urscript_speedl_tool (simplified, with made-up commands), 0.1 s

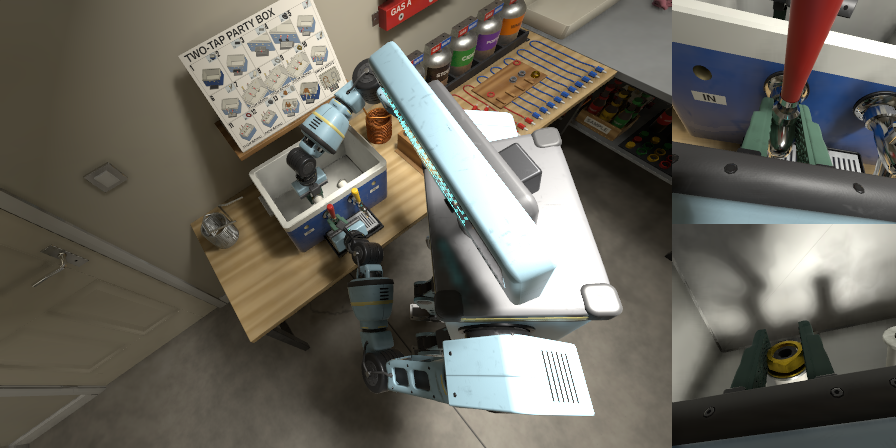R -225 935 609, 0 100 0, 84 0 54, 30. L -153 916 500, -53 36 77, 83 4 55, 23. Base. Camera 1079, -14 87 46, 99 16 0

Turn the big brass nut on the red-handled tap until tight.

right: speedl(in_tool([-0.001, 0.009, 0.002, -0.63, 0.03, 0.01]), a=5)
right: rq_move(255)
left: speedl(in_tool([0.000, 0.000, 0.000, 0.00, 0.00, 0.00]), a=5)
left: rq_move(254)
set_base([0.000, 0.000, 0.00])
